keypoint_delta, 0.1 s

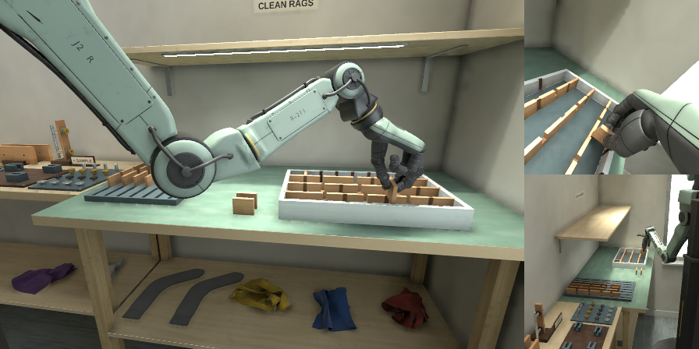R 297 198 596, 7 99 12, 99 -6 -12, 4, tips 19 46 149, 31 69 150, 8 68 150, -13 45 71. Base. Camera 295, 0 28 96, 100 2 0

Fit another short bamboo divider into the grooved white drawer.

R500503498505500500496501501t502515495i499493498m500493497r500500500 B500500500
